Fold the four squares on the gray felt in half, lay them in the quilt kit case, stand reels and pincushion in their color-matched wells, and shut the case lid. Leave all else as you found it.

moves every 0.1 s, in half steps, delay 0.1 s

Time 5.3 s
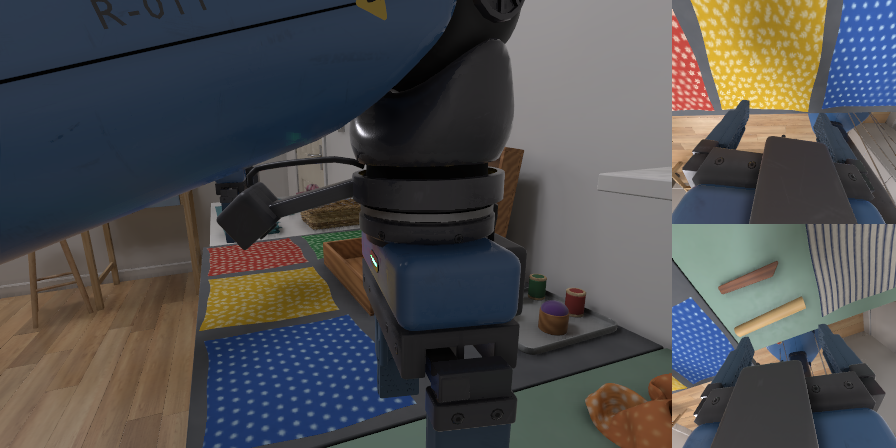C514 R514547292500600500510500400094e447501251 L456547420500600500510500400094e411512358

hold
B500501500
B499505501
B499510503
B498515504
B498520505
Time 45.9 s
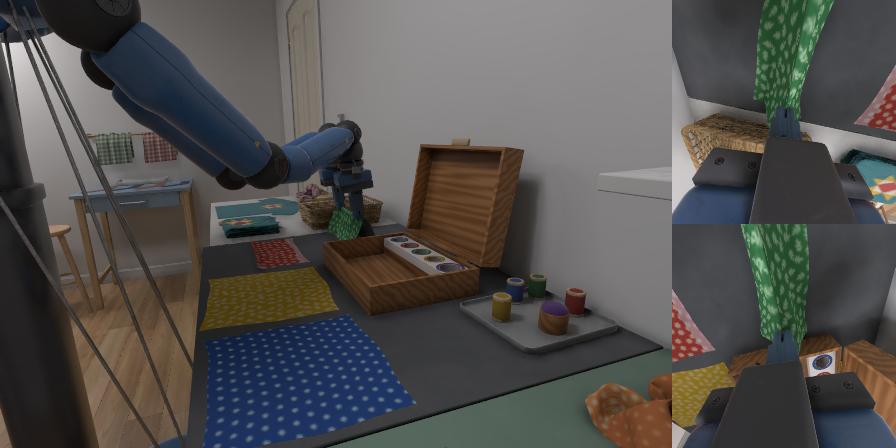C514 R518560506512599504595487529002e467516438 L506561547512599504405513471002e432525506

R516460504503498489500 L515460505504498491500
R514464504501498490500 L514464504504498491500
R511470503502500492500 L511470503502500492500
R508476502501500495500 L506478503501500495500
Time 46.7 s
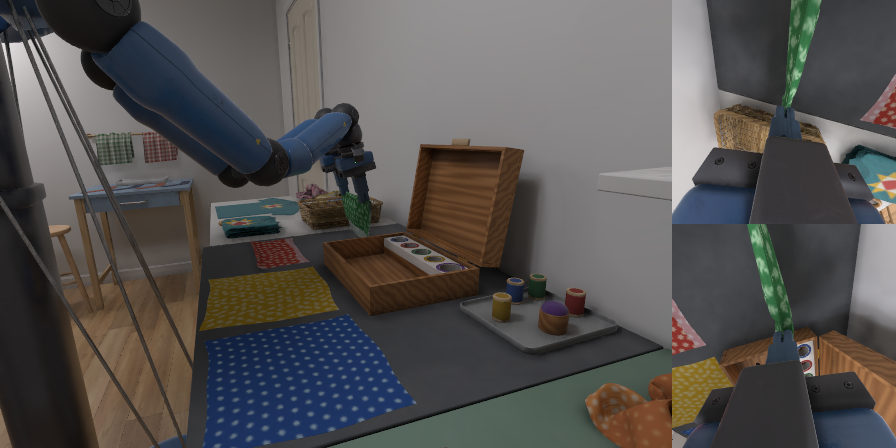C514 R522550507521598506593478530002e467515440 L509550548521598507407522471002e433524507

hold
hold
hold
hold
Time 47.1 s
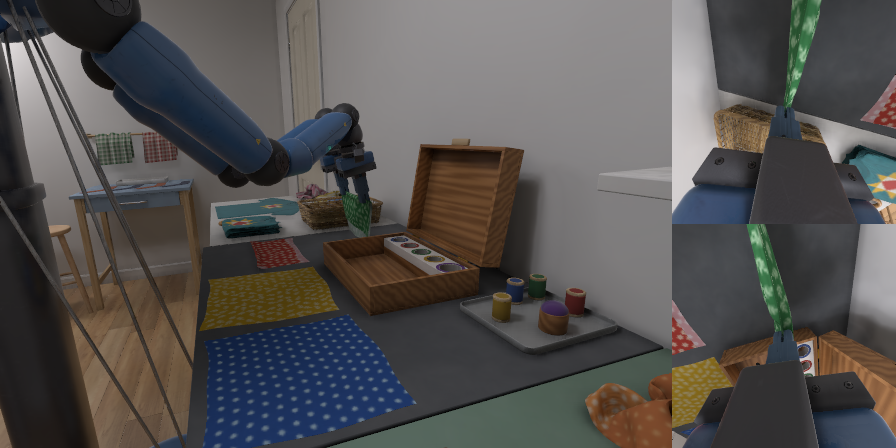C514 R522550507521598506593478530002e467514440 L510550548521598507407522471002e433524507

hold
hold
hold
hold
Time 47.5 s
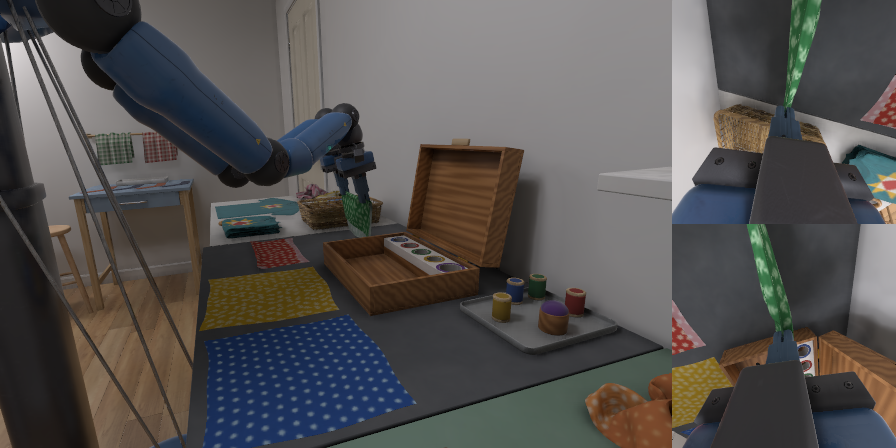C514 R522550507521598506593478530002e467514440 L510550548521598507407522471002e433524507

hold
R496504498 L496504500
R494508497 L492508498
R491512496 L489512497
R488514495 L489514497
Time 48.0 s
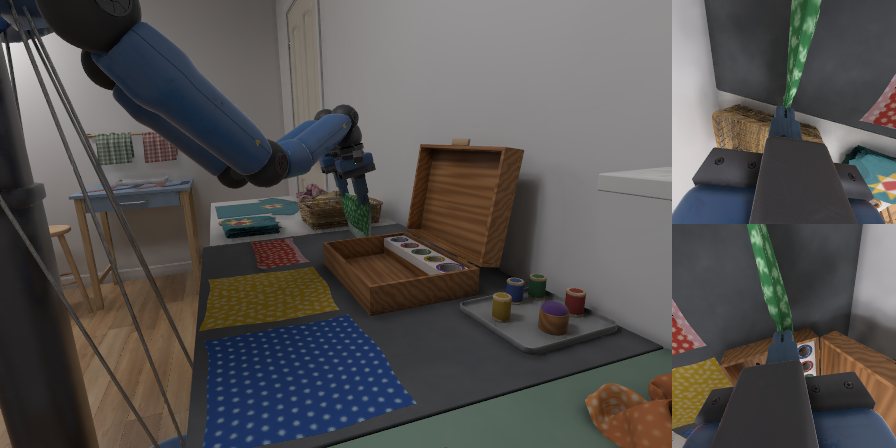C514 R522551507521598506593478530002e467515439 L509551547521598507407522471002e433524507

R485516495 L486516496
R485518495 L486518496
R485518495499500503500 L484520496499500503500
R483520494 L484518496
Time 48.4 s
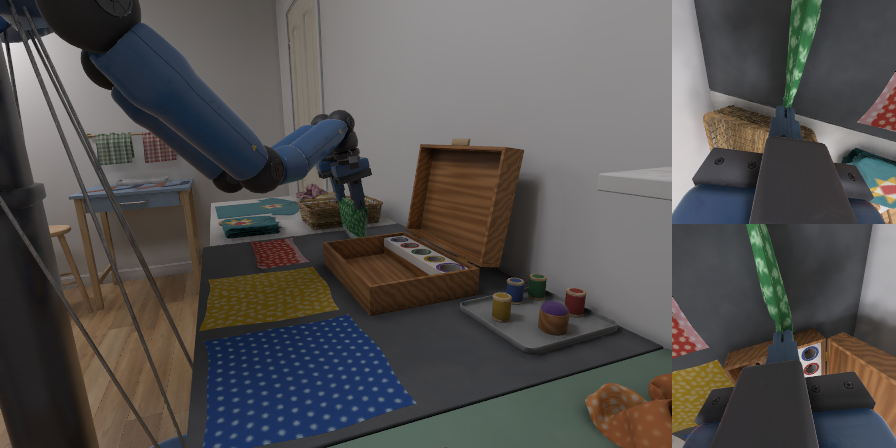C514 R519555506521598506593478530002e465518438 L506555547521598507407522471002e430527506

R480522493499500503500 L481520495
R476522491499500503500 L475524493499500503500
R472524488498500504500 L472524491500500504500
R469526490498500504500 L469526490499500505500
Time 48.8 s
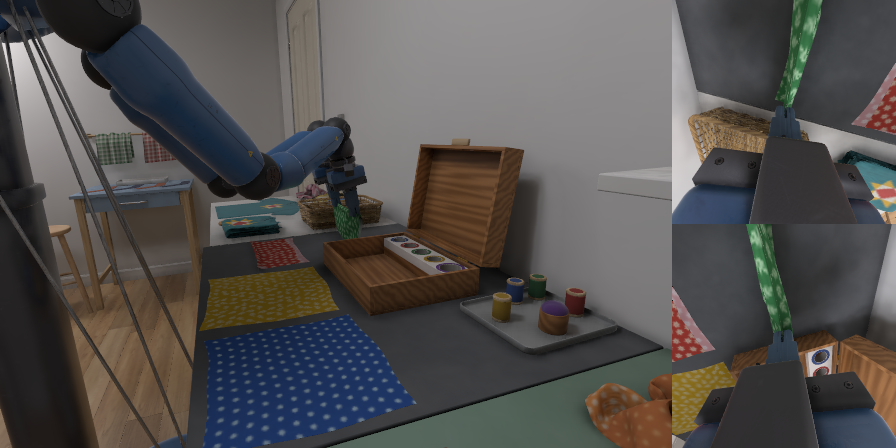C514 R515559505519598506593480530002e462522436 L502560545519598506406520470002e426530504

R469528490499500505500 L469528490499500505500
R471528489499500505500 L469528490499500505500
R471528489499500505500 L469528490499500505500
R471530489499500505500 L469528490499500505500
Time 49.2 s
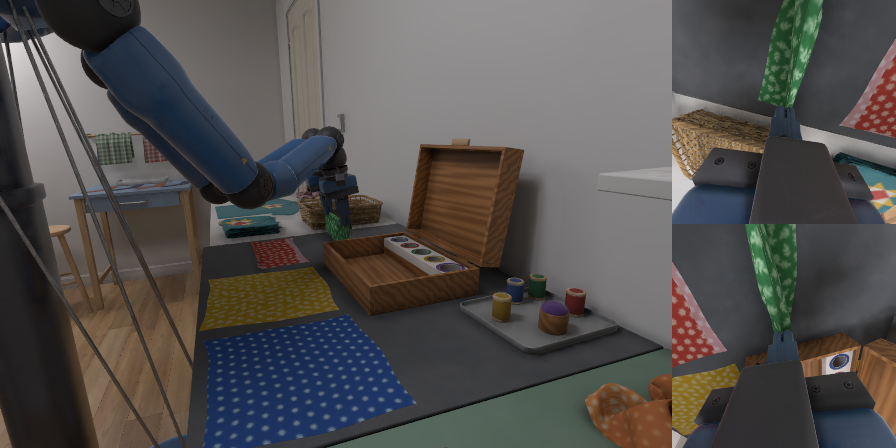C514 R508566503515599505594484530002e459525433 L495566543515599505406516470002e422534502

R471530489499500505500 L472528491499500505500
R472528491497500506500 L473528493499500505500
R473526490497500506500 L474528492499500505500
R476526491498500504500 L476526491499500505500
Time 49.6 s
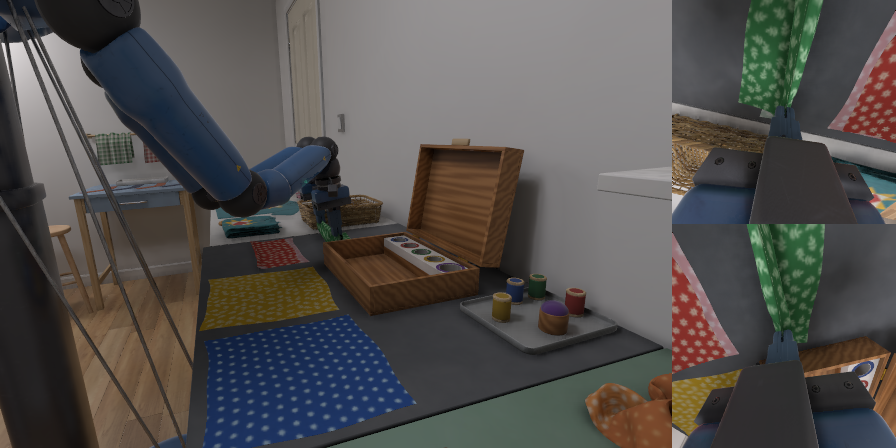C514 R501572501511599503595489530002e456529431 L488572541511599504405511470002e417537499

R479526491498500504500 L474526492499500505500
R477524492499500505500 L475524493499500505500
R476522491499500505500 L478522494499500505500
R479520491499500505500 L481520495499500505500
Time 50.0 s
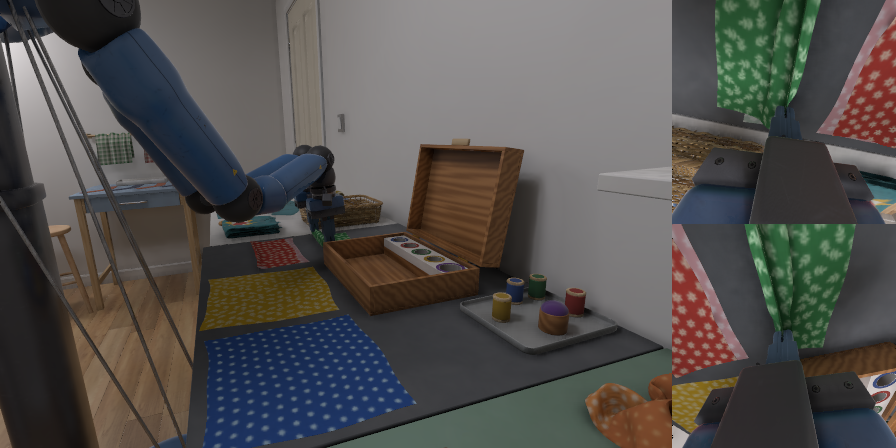C514 R496578499507600502595493530002e454531429 L483578539507600502405507470002e413540497

R485516495498500504500 L484516496499500505500
R488514495498500504500 L486512496
L492508498
hold
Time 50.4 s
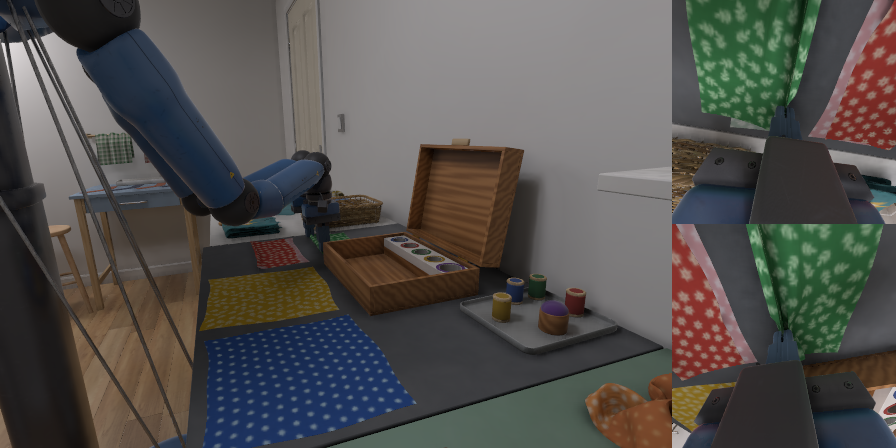C514 R492582498504600501595496530002e453532427 L480582538503600501405503470002e411541496

hold
R501502497
R501502497500500500513 L503498501500500500513
R499500498
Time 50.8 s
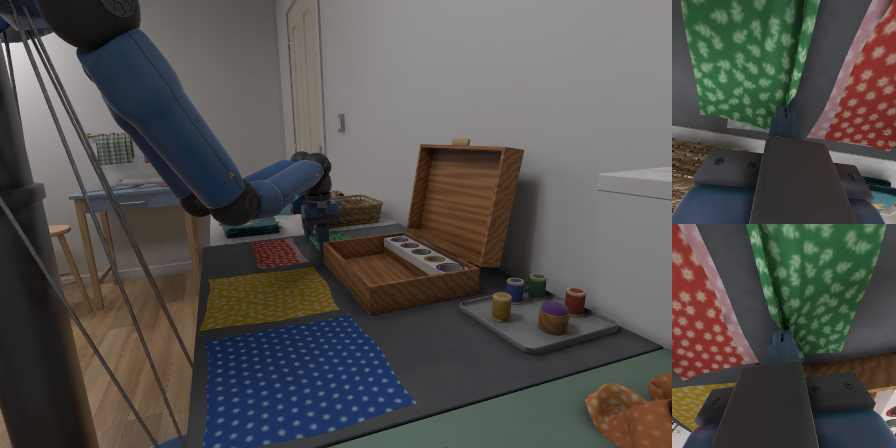C514 R492582498503600501595497531002e453532427 L479582538503600501405503470002e411541496

R499500498500500500521 L500498500500500500521
R500498500
R501496502500500500507 L499496498500500500527
R501494502
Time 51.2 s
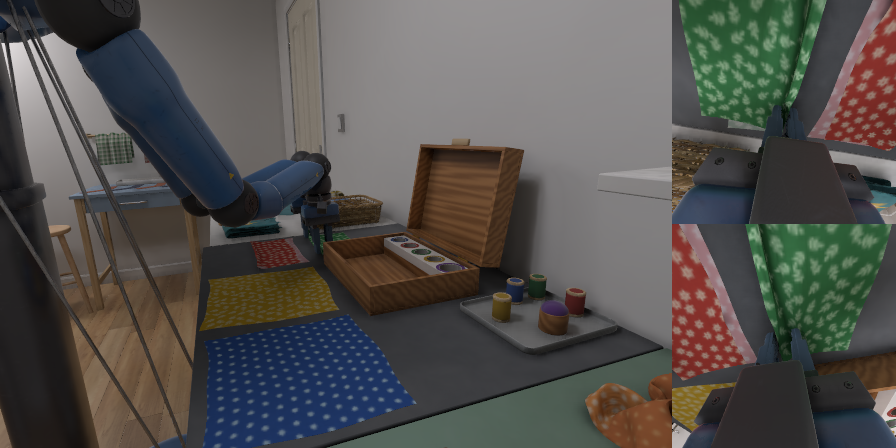C514 R492582498503600501595497531023e453532427 L479582538503600501405503470017e411541496

R500494500 L500494500
R500490500 L500490500
R500486500500500500505 L500484500500500500505
R500480500 L501480502
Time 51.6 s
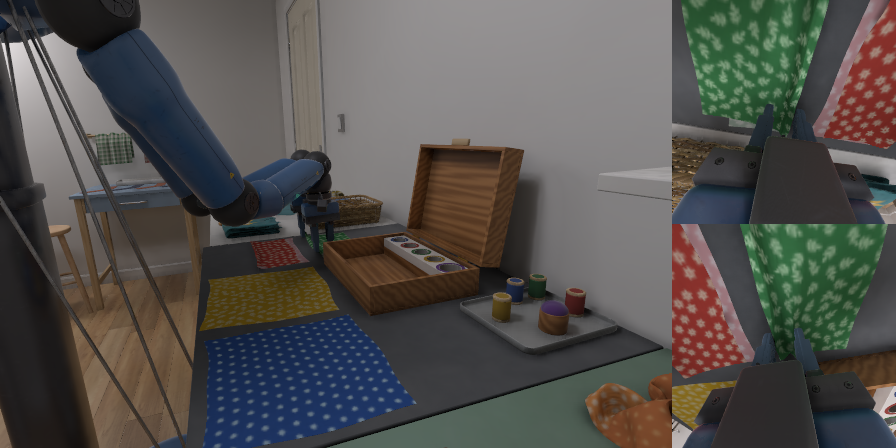C514 R492581498503600501595497531030e453532427 L479581538503600501405503470030e411541496

R502474499 L501474502499500503500
R502472499499500503500 L500472500
R501472502499500503505 L502474499499500503505
R501476502 L502478499
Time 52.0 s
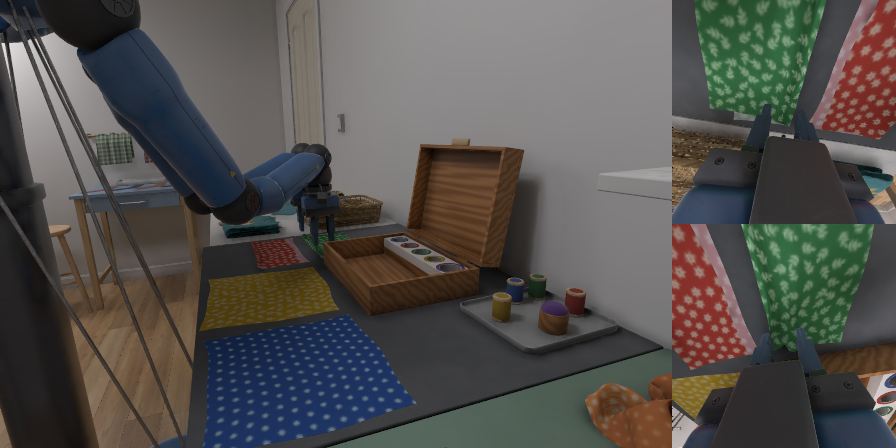C514 R492576498502600501595497530035e454531428 L479576538502600501405502470035e413540497

R500482500 L502482499
L500490500
hold
hold
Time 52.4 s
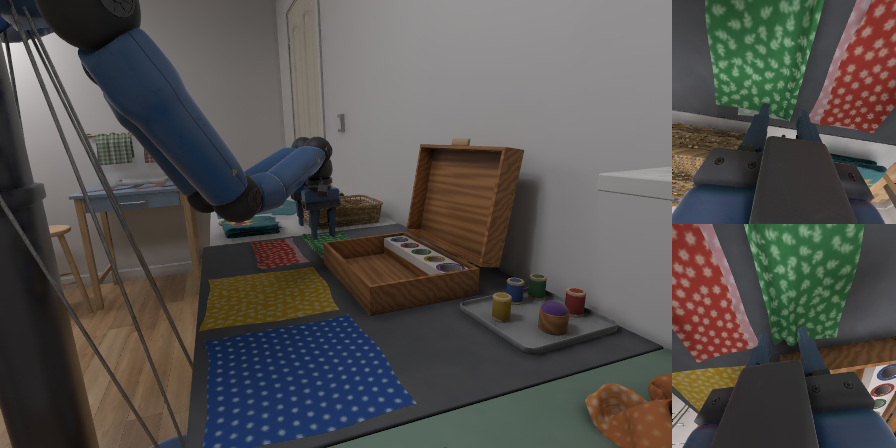C514 R493572498502600501595498531040e454530429 L480572538501600501405501470040e415539498

hold
R500512500498500501497 L500512500500500500497
R500524500 L500526500500500500496
R497532499499502503500 L499534498499500503500
R496536498501502502497 L499536498
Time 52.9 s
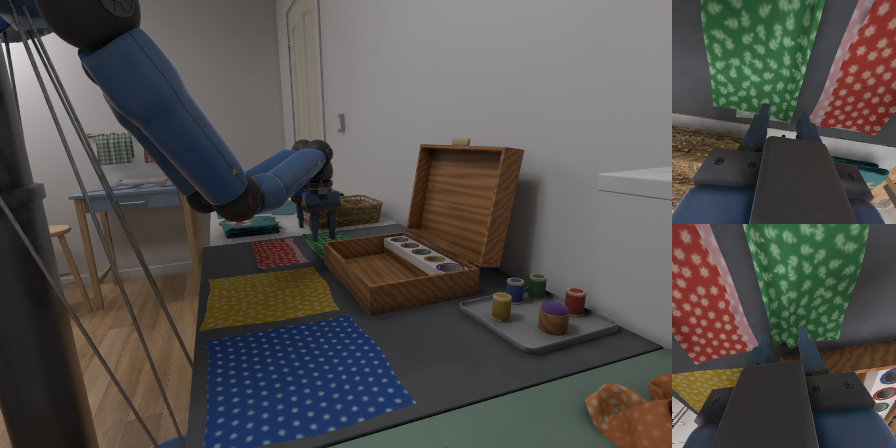C514 R493574498502600500595499531037e454530429 L480575538501600500405501470040e414539498

R497534499501502502500 L500532500500502500500
R497528499 L500526500500502500500
R500518500 L500520500
R500514500 L497514499
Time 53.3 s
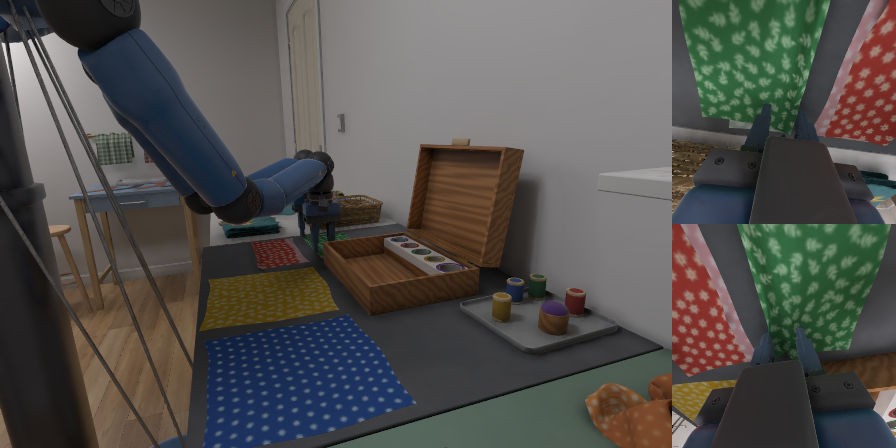C514 R492582498500600500596500529034e454531428 L480582538500600500404500471036e413540497

R500510500 L500508500500500500497
R500506500 L500504500
L500504500
hold
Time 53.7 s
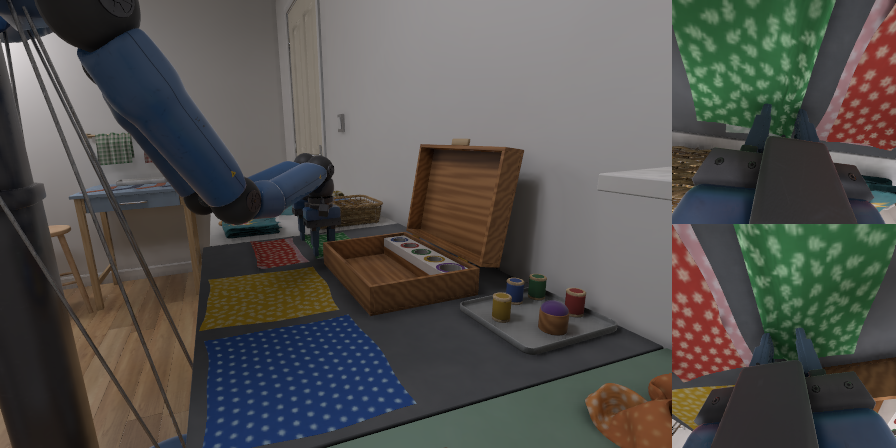C514 R492584498500600500596500529034e454531428 L480584538500600500404500471036e413540497

hold
R500502500500500500492 L500504500500500500490
hold
hold
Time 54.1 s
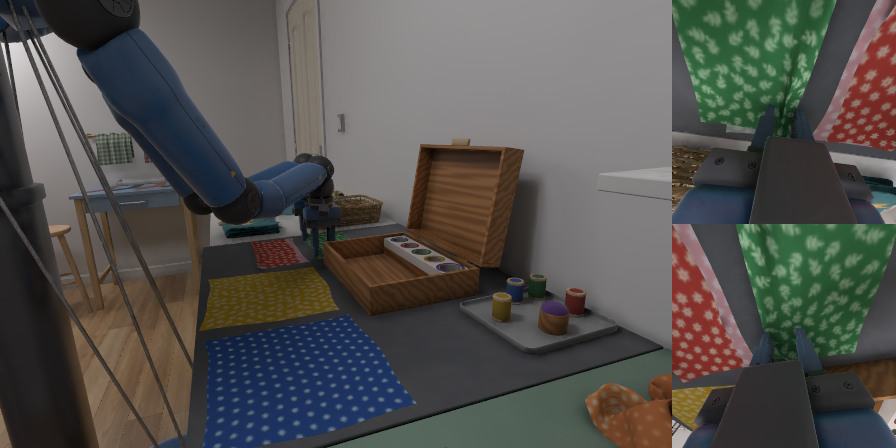C514 R492584498500600500596500529034e454531428 L480584538500600500404500471027e413540497

hold
hold
hold
R500502500500500500493 L500504500499500503493
hold
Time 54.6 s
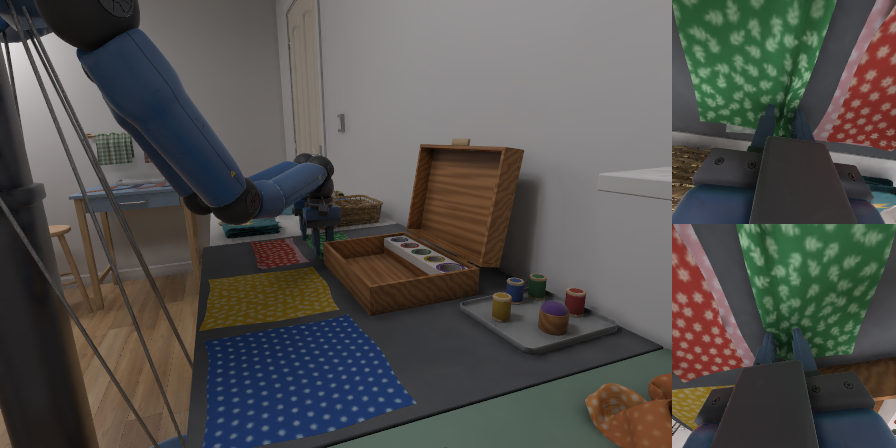C514 R492584498500600500596500529026e454531428 L480584538500600500404500471026e413540497

hold
L499504498500500500500
hold
hold
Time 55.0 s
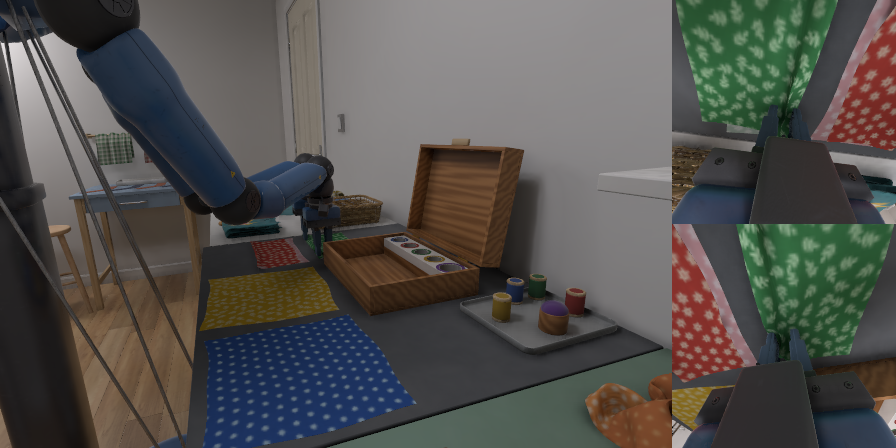C514 R492584498500600500596500529020e454531428 L480584538500600500404500471020e413540497

R500502500500500500493 L497504499498500501493
hold
L500504500
R500502500498500501504
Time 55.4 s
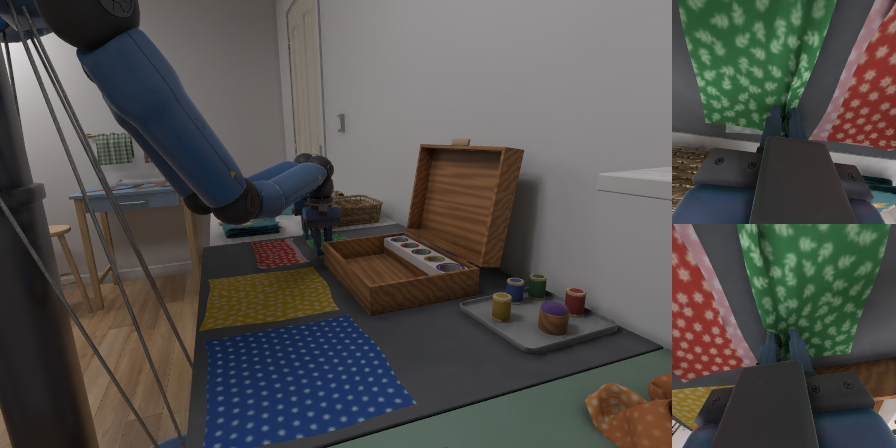C514 R492584498500600500596500529020e454531428 L480584538500600500404500471013e413540497

R500502500498500501505
hold
R501502502500500500492 L500504500500500500495
R501502502500500500495
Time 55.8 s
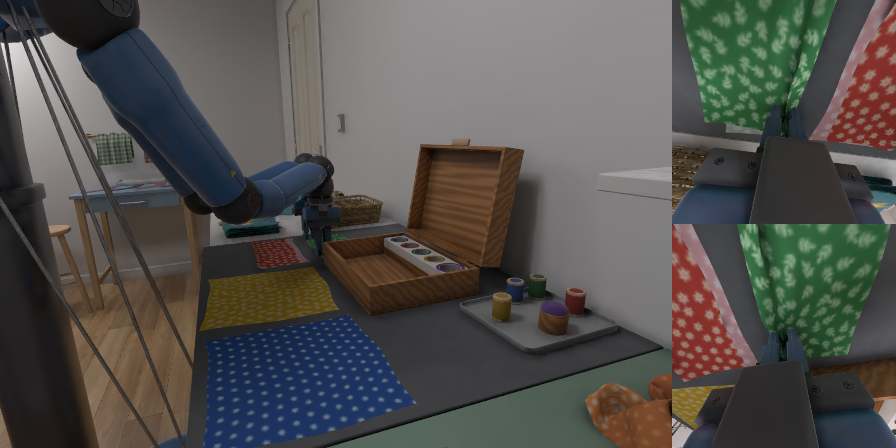C514 R492584498500600500596500529013e454531428 L480584538500600500404500471013e413540497

hold
R502502499
hold
hold
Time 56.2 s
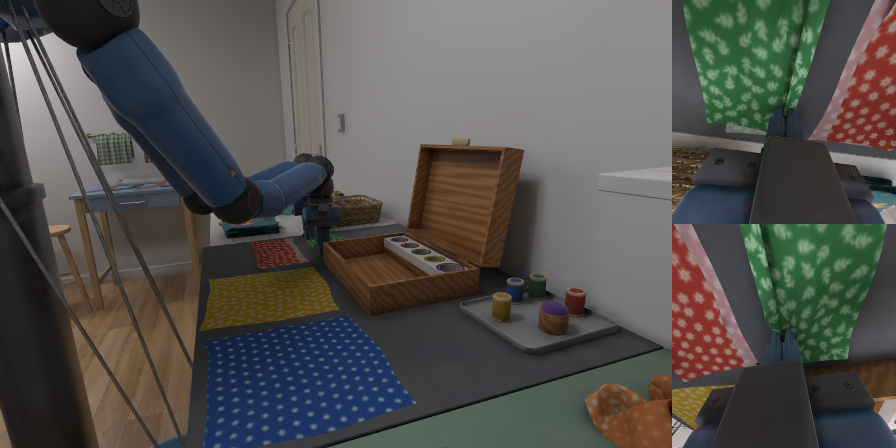C514 R492584498500600500596500529005e454531428 L480584538500600500404500471006e413540497

R501502502500500500495 L500504500501500502495
hold
L500504500500500500500
hold
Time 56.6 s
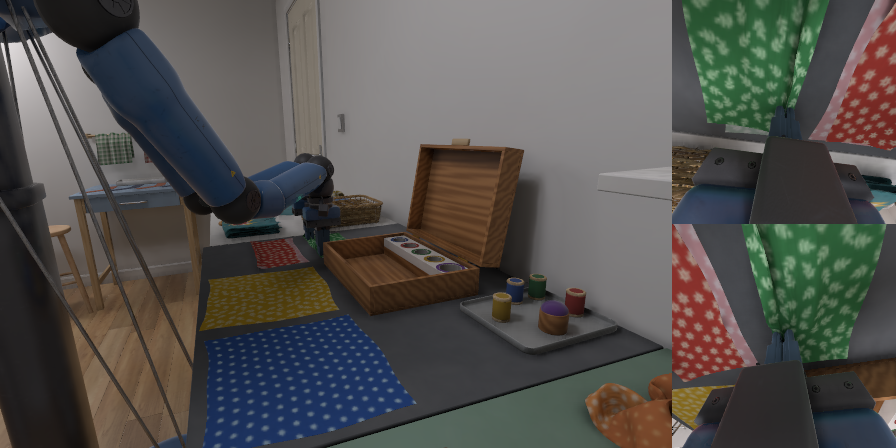C514 R492584498500600500596500529005e454531428 L479584538499600500404500471002e413540497

hold
R502502499
hold
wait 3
R505490501501500497500 L505492501
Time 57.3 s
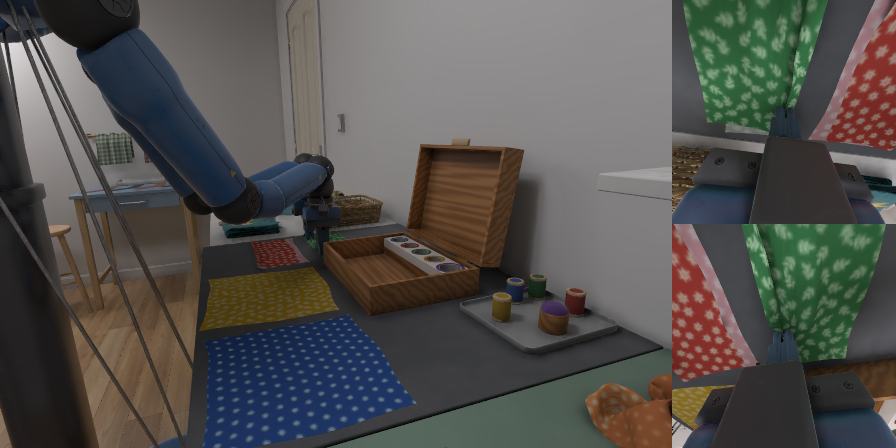C514 R492584498500600500596500529002e454531428 L479584538500600500404500471002e413540497

R509480504 L509480504501498497500
R512470505501498497500 L512470505
R514464504501498495500 L512464505501498495500
R516460504501498495500 L514460504501500495500
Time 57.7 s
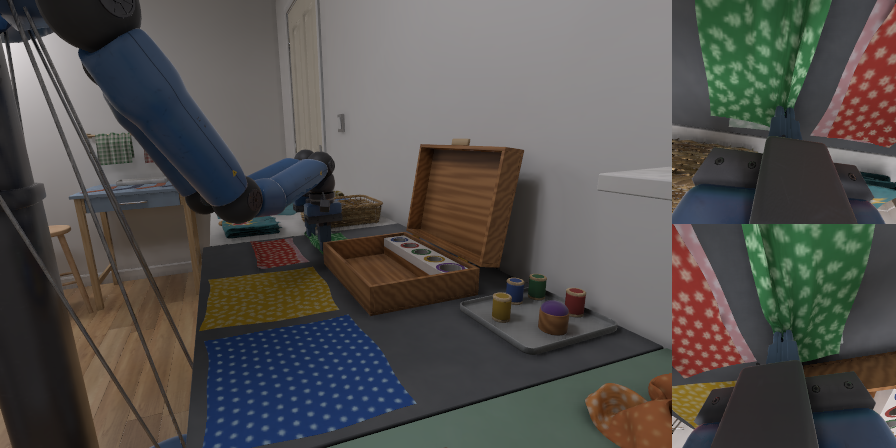C514 R494580498501600500595498530002e454531428 L481580539501600501405501470002e414539498

R519458505501500495500 L516460504501500495500
R526456508501500495500 L525456507501500495500
R532452511501500495500 L530452508501500495500
R538448513500500493500 L537448511503500494500
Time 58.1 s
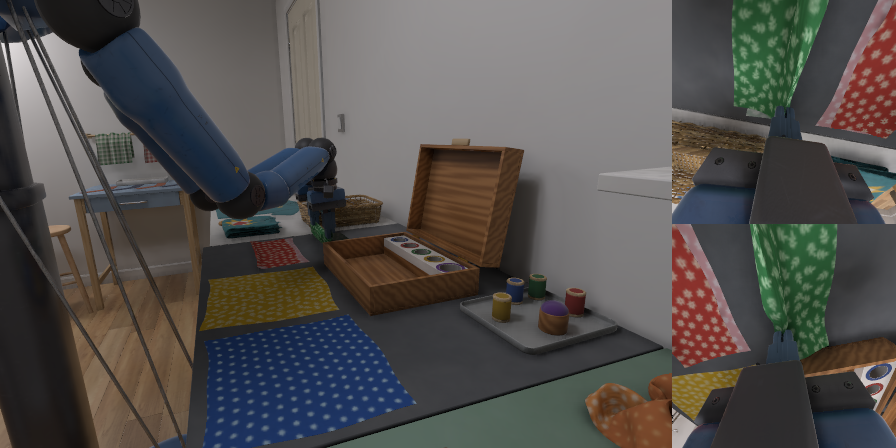C514 R498571500506600502595494530002e456529430 L485571540506600502405506470002e417537499

R540448514502500492500 L540448514503500494500
R542450513502500492500 L543450514502500492500
R542456513502500492500 L543456514502500492500
R542462513504500491500 L541464515502500492500
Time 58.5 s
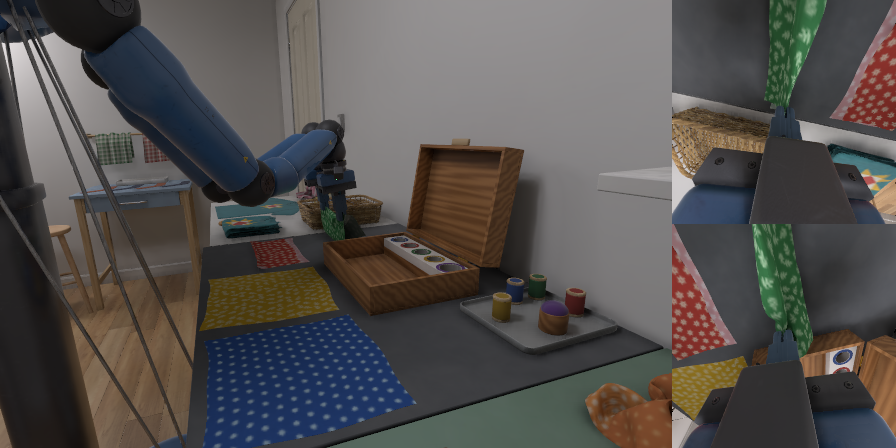C514 R507560503511599503595488530002e461523435 L494560543511599504405512470002e424532503

R542468513504500491500 L540468514504500491500
R540472514504500491500 L542472513504500491500
R539476515504500491500 L539476512502500492500
R531482510502500492500 L531482510502500492500
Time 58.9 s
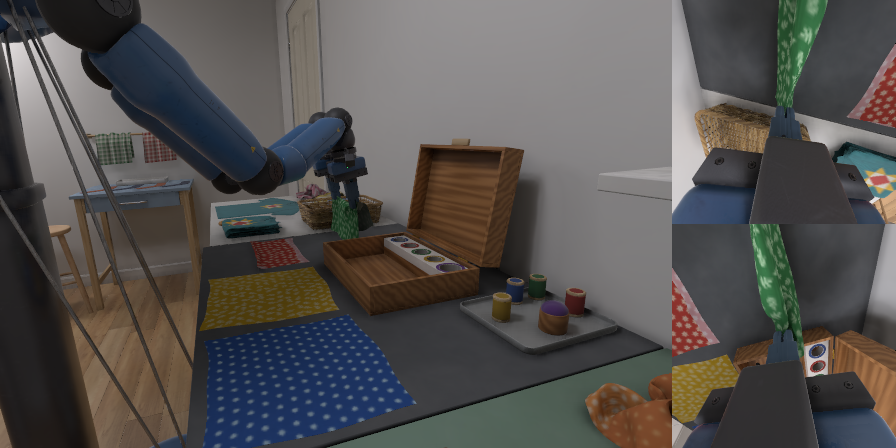C514 R516552505518598505594481530002e465518438 L504553546517598506406518470002e430527506

R522488506 L520488507
R508498502 L508496502501500497500
R497504499 L499504498
R492510498 L492510498
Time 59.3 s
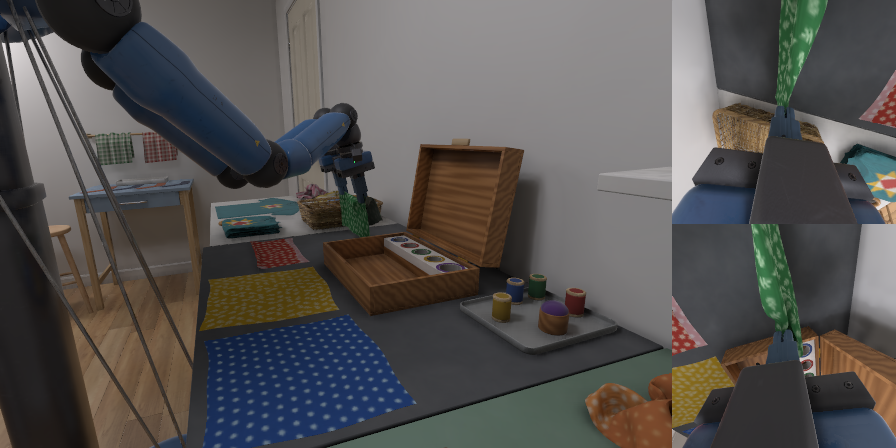C514 R521550507521598506593478530002e467515439 L509550548521598507407522471002e433524507

R489514497 L489514497
R485518495 L486518496
R485520495501500502500 L484520496499500503500
R484522496499500503500 L483522494
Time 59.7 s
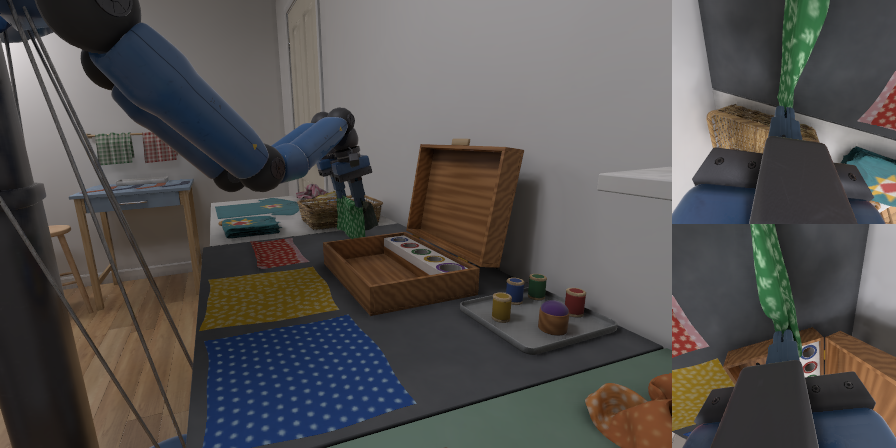C514 R519553506521598506593478530002e465518438 L506553547521598507407522471002e430527506

R483522494 L483522494
R480522493499500503500 L480522493499500503500
R477524492 L477522492
R473526490499500503500 L474526492499500503500
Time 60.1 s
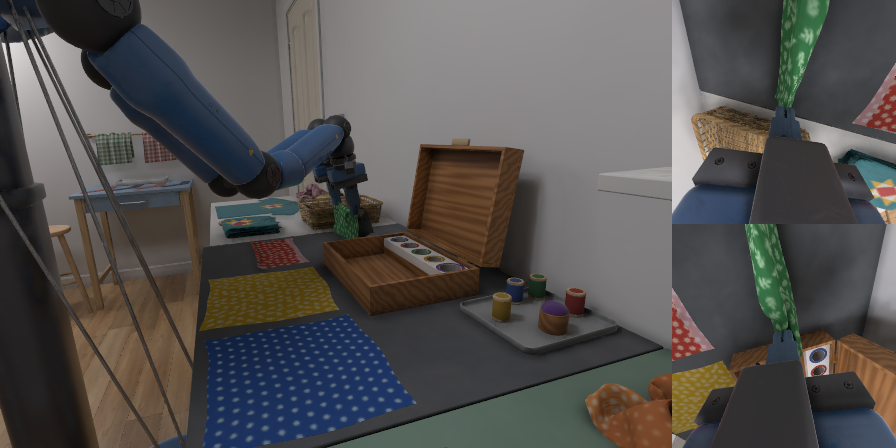C514 R515558505519598506593480530002e463521436 L502558546519598506407520470002e427530504

R471526489499500505500 L472528491499500505500
R469528490499500505500 L469526490499500505500
R472526491499500505500 L471526489499500505500
R472528491499500505500 L472530491499500505500
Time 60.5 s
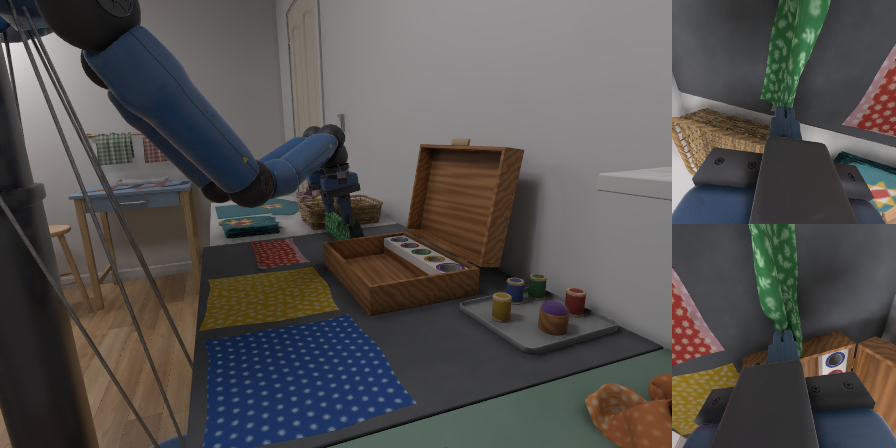C514 R509564503516599505594483530002e460525433 L496564544516599505406517470002e422534502

R472528491499500505500 L473528490499500505500
R473530490499500505500 L473528490497500506500
R474528492497500506500 L474528492497500506500
R475526493497500506500 L474528492499500505500
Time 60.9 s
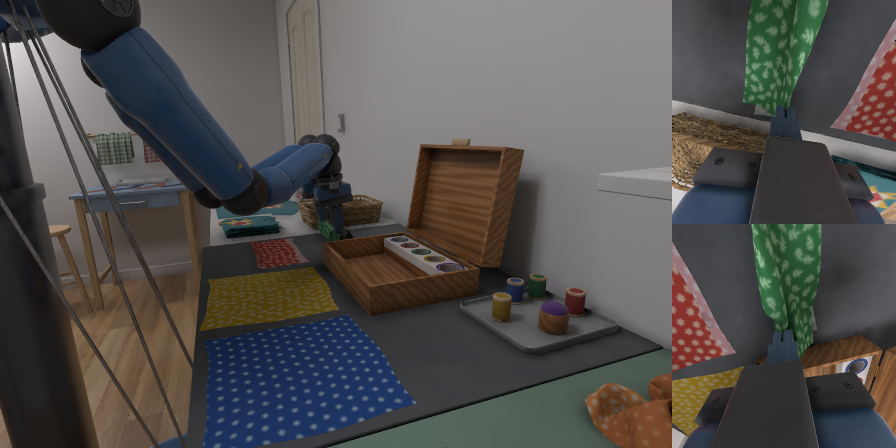C514 R503571501512599504595487530002e457528431 L490571542511599504405512470002e418537500

R477526492499500505500 L477526492499500505500
R477526492499500505500 L477524492499500505500
R477524492499500505500 L477524492499500505500
R479522491499500505500 L480522493499500505500
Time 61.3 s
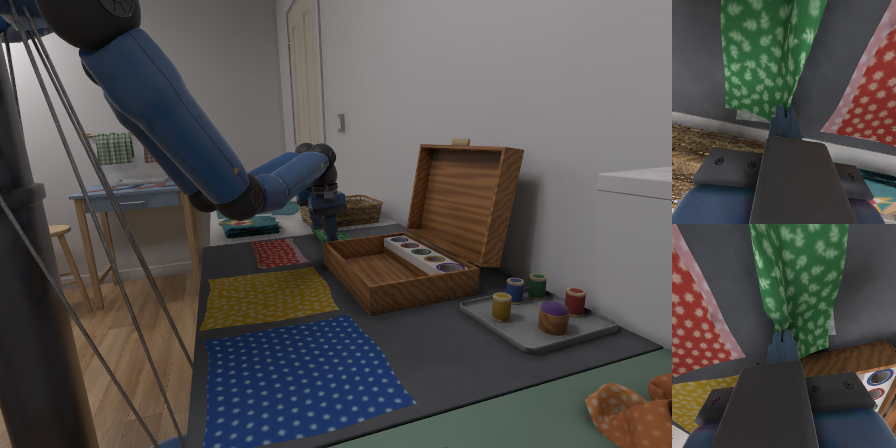C514 R498577500508600502595492530002e455530429 L485577540507600502405508470002e415539498

R482520492 L483522494499500505500
R485516495499500503500 L485516495
R489512497498500504500 L488512495499500503500
R493506500 L492506498
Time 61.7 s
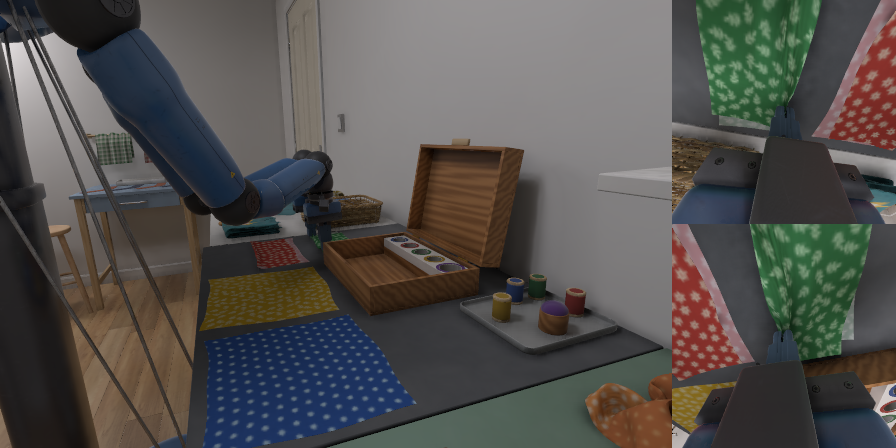C514 R494581498505600501595495530002e453532428 L481581539504600502405504470002e412540497

R497502499
hold
hold
hold
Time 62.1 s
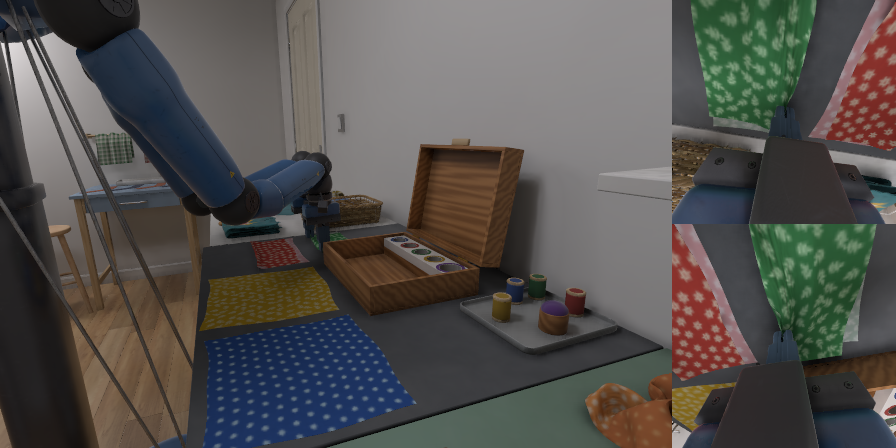C514 R493582498504600500595496530002e453532428 L480582538503600501405503470002e412540496

R499502498500500500513 L502498499500500500513
R499500498500500500521 L500498500500500500521
L500498500
R500500500500500500528 L500496500500500500519
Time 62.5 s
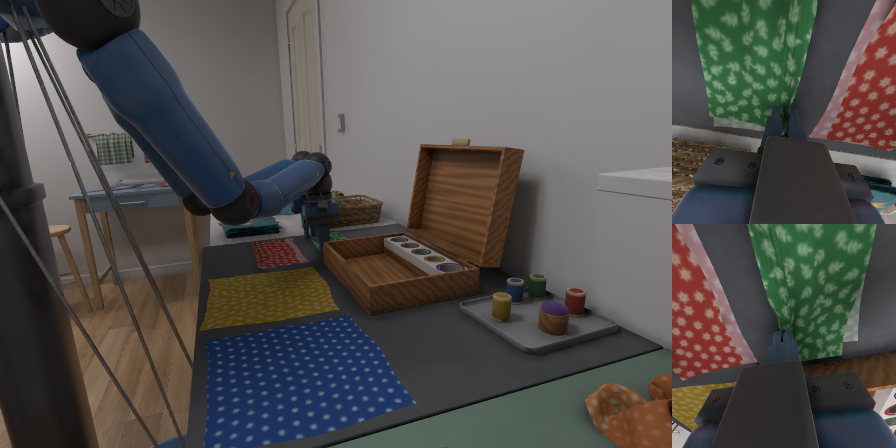C514 R493582498504600501595496530002e453532428 L480582539503600501405503470019e412540497

R500498500
R499494498500500500519 L499494498
R499488498 L497488499
R500482500 L499484498500500500504
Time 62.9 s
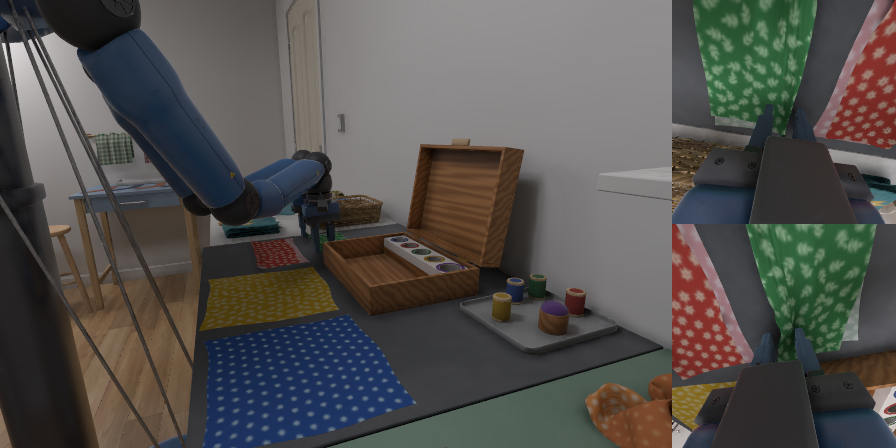C514 R493581498504600500595496530032e453532428 L480581538503600501405503470031e412540497

R501476502 L500476500
R501472502500500500504 L501472502
R502474499 L501474502
R502480499 L500480500
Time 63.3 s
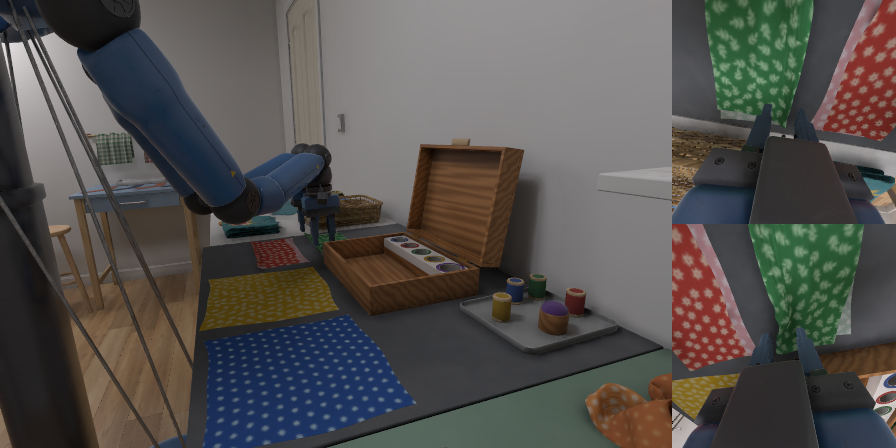C514 R493576498504600501595496530036e453531428 L480576539503600501405503470035e413540497

R500488500 L500488500
hold
hold
hold
R500496500 L500496500
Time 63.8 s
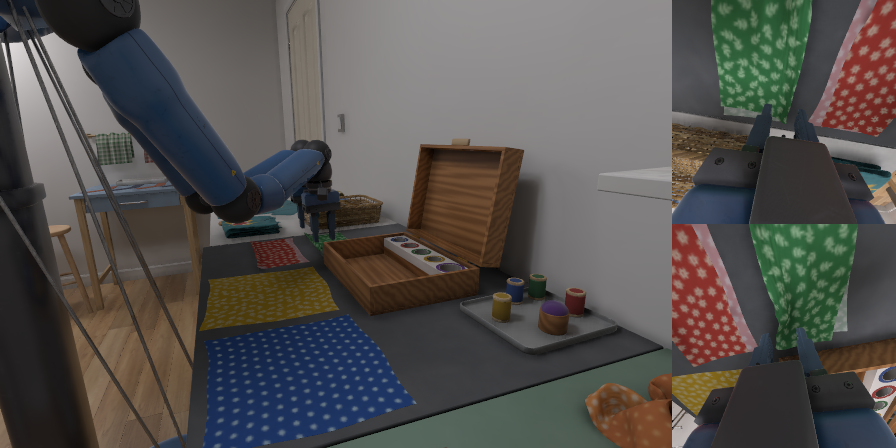C514 R493574498504600500595496530036e454531429 L480574539503600501405503470035e414540498

R500486500e500488500 L500486500e500488500
R500470500e500472500 L499472498e500472500
R499458498e500462500 L499458498e500460500
R499450498e500458500 L499450498e503458501
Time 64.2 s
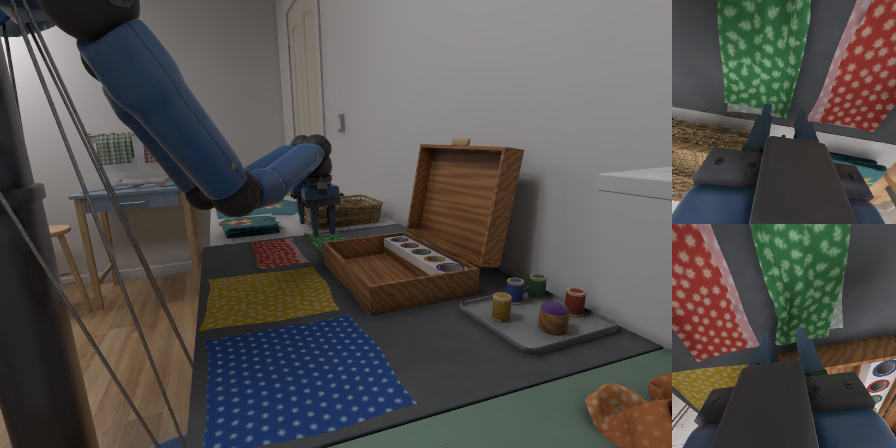C514 R493569498504600501595496530036e454528429 L480569539503600501405503470035e414537498

R499452498e500458500 L500450500e503458501
R500458500e500460500 L500458500e500458500
R500458500e500460500 L500460500e500460500
R500458500e500460500 L500460500e500460500
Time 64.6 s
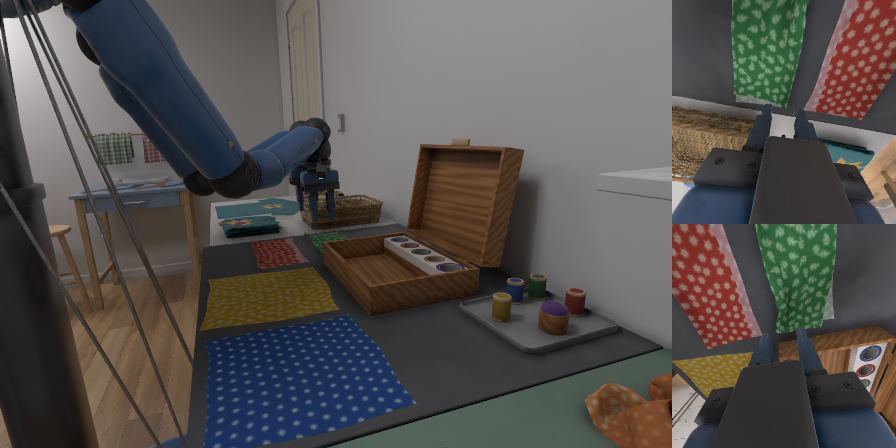C514 R493559498504600500595496530036e454519429 L480559538503600501405503470035e414527498

R500460500e500460500 L500460500e500460500
R500462500e500460500 L500460500e500460500
R500462500e499460498 L500462500e500460500
R500460500e499460498 L500460500e500460500
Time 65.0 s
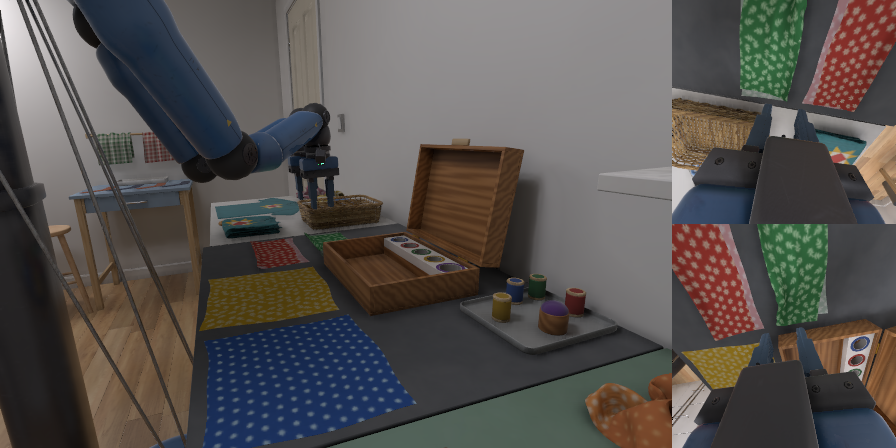C514 R493550498504600500595496530036e454510429 L480550539503600501405503470035e414518498

R499464498e499462498 L499462498e499460498
R497472499e498462497 L499472498e496462498
R498486501e499476498 L500486500e497476499
R500496500
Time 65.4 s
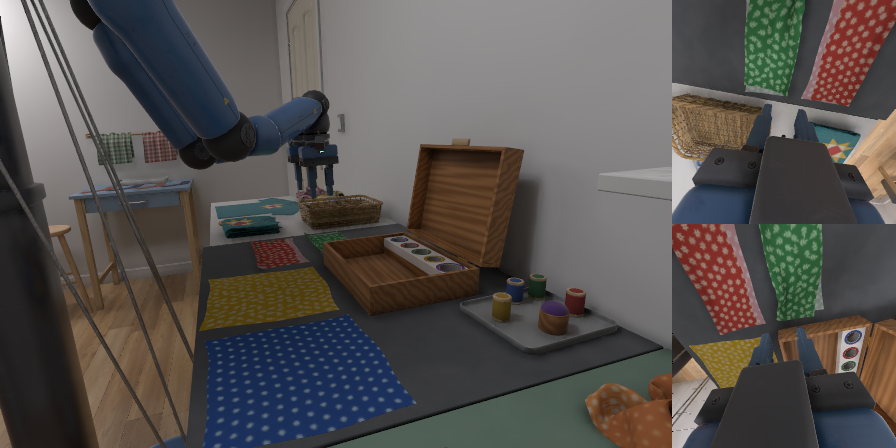C514 R493543498504600501595496530036e454501429 L480543538503600501405503470035e414509498

hold
L500498500
hold
hold
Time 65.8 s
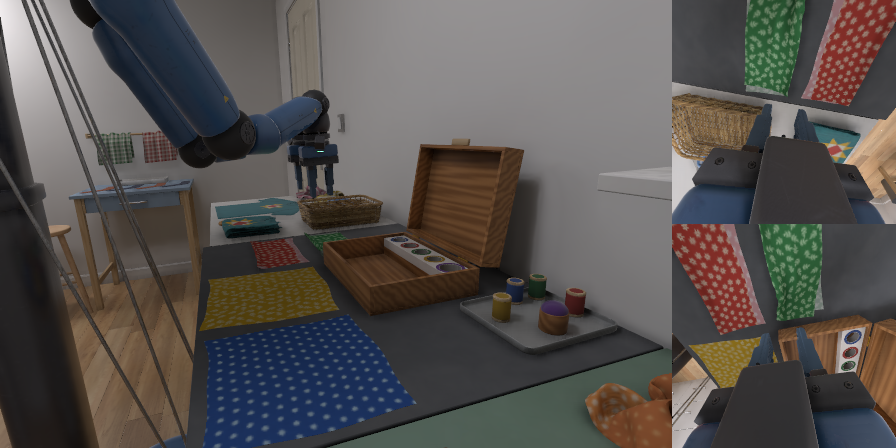C514 R493543498504600500595496530036e454500429 L480543539503600501405503470035e414509498

R493502481 L493502481
R486506455501500502500 L487508454498500501503
R479510431 L482510432
R474512416499502503500 L477512416501502502500
